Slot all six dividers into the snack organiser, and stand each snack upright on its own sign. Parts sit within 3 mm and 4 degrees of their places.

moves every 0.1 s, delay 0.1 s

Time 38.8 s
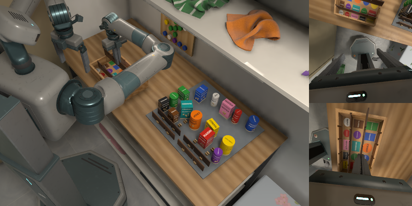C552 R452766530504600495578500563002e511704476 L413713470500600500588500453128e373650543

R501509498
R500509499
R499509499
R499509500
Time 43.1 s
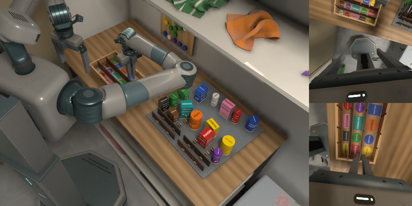C552 R474768504500600500578500562013e534707449 L414713470500600500588500453128e373650543

R544493445499501500500e531490435
R544494445e528490431
R544494445e525488427
R544494445
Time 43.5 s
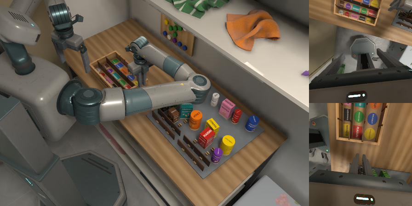C552 R489766485500600500579500562013e545704426 L414713470500600500588500453128e373650543

R543494445
R543495445499501499500
R543497444
R543500444
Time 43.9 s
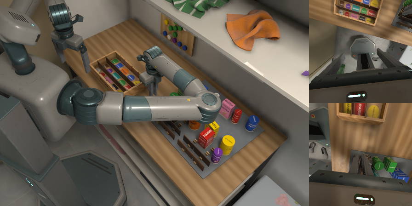C552 R502764469500600500579500561013e550700400 L414713470500600500588500453128e373650543

R543505445500501500500
R542509447
R538512452
R534512458
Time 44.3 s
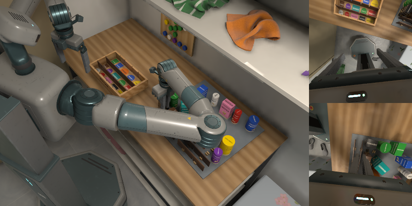C552 R518766448500600500580500560013e549696372 L414713469500600500588500453128e373650543

R526510467
R520507475
R511504485
hold
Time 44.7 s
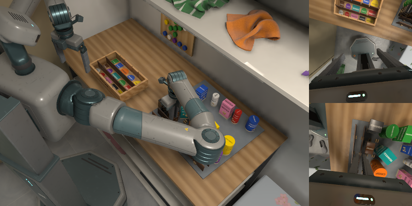C552 R527770437500600500580500560013e544692356 L414713470500600500588500453128e372650543

hold
hold
hold
R498511500500501500500
R498523500
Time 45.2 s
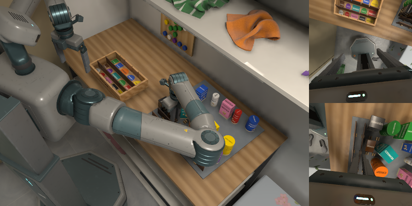C552 R528771436500600500580500560013e544692354 L414713470500600500588500453128e372650543

R499532499
R499533499
R499530499
R498525500
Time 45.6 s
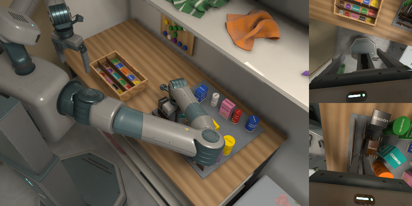C552 R528780436500600500580501560013e544694355 L414713470500600500588500453128e372650543

R499516500
hold
hold
hold
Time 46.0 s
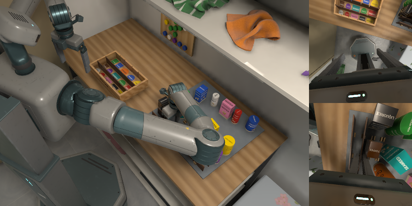C552 R528787436500600500580500560013e544696356 L414713470500600500588500453128e372650543

R499499499500500499486
hold
hold
R498499500
hold
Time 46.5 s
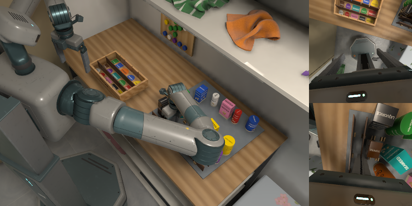C552 R528787436500600500580500560002e544696356 L414713470500600500588500453128e372650543

hold
R499496500
R499484500
R499468500
R499450499
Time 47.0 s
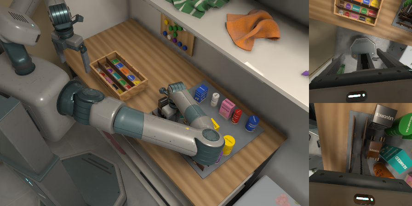C552 R527784436500600500580500560002e544695356 L414713470500600500588500453128e372650543

R498439500
R494438504500498500500
R489446512499495500500
R478462526499490500500e513502537
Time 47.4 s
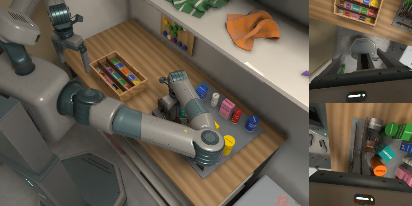C552 R527765437501600500580499560002e544692354 L414713469500600500588500453128e372650543

R468478540498484500500e517507561
R460491550498480499500
R457498554499478499500
R455501555500477499500
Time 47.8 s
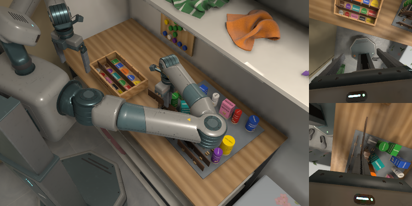C552 R517758450501600498567500574002e549693370 L414713470500600500588500453128e372650543

R455501555500477499500
R455501555500477499500e497509585
R455501555500478499500
R456501555500478498500
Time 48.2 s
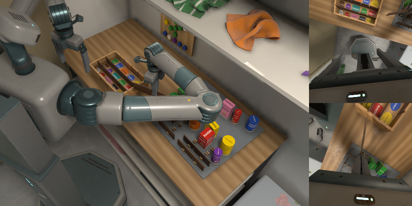C552 R504759467503600498548500588002e551698399 L414713470500600500588500453128e373650543

R455501555500478498500
R455501555500477498500
R455501555500477499500
R456501556501477499500
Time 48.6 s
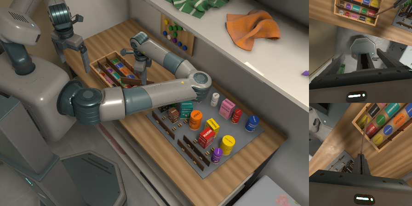C552 R488760488505600498521501598002e545700426 L414713470500600500588500453128e373650543

R456501556501478499500
R455501556501478498500
R455501555501478498500
R455501556501477498500
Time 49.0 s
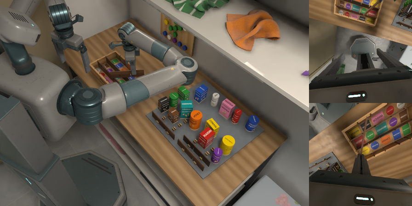C552 R474760507507600500495501600002e534701449 L414713470500600500588500453128e373650543

R456500555501477499500
R456500555501477499500
R456501555502478499500
R457501554502478499500
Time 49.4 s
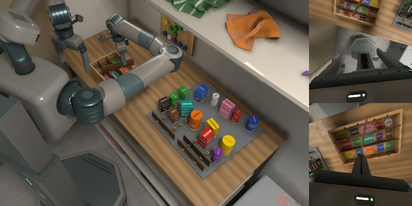C552 R460761526508600502469501595002e520701468 L413713470500600500588500453128e373650543

R458501553502479499500
R462502549502480499500
R466504543502483499500
R474506533502486499500
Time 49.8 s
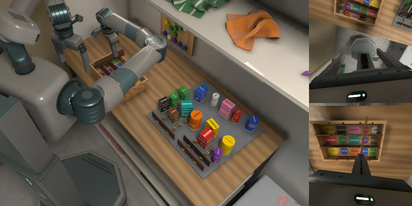C552 R448762542509600504449501586002e504699482 L413713470500600500588500453128e373650543

R481507524502490500500
R490505514
R495503506501497500500
hold
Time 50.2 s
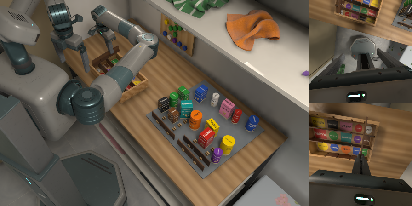C552 R440764552509599507438500578002e494699487 L413713470500600500588500453128e373650543

hold
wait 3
R501499498
R502499498
hold
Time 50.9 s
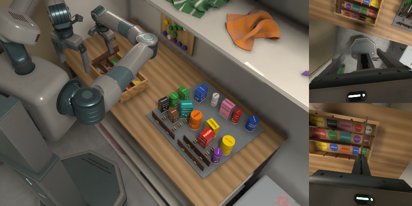C552 R440765553509599507437500578002e494699488 L413713470500600500588500453128e373650543

hold
hold
R500503499
R500506499501501499500
R500508499
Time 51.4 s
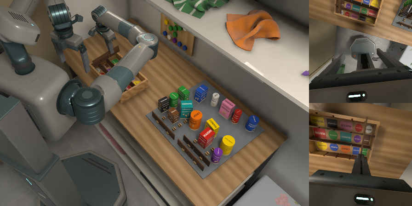C552 R441765552509599507437500578002e494700487 L413713470500600500588500453128e373650543

R500508499501500499500
R500509499
R500509499
R500508498
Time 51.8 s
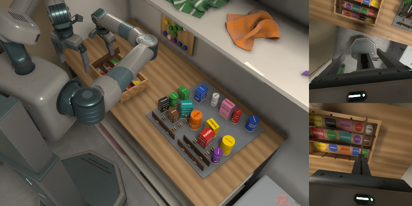C552 R441768552510599508437500578002e494701487 L413713470500600500588500453128e373650543

R499506498
R498504497
R497504497499500501500
R498505498497500503500
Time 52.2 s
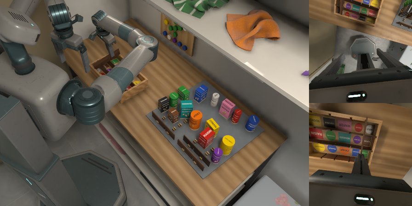C552 R440771552510599508437500578002e494703487 L413713470500600500588500453128e373650543

R500507499496500505500
R500509499495500506500
R501511500496500506500
R501513500497500504500
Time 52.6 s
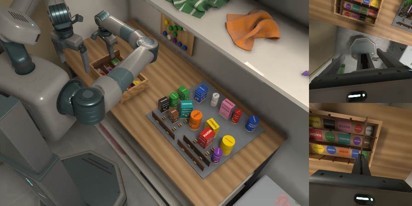C552 R440773552504600503437500578002e494705487 L413713470500600500588500453128e373650543

R501515500
R501516500
R500516499
R500514499
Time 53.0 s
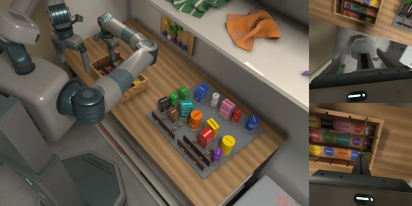C552 R441779553502600501437500578002e494708486 L413713470500600500588500453128e373650543

R500512499
R500510499
R500508499
R500505499
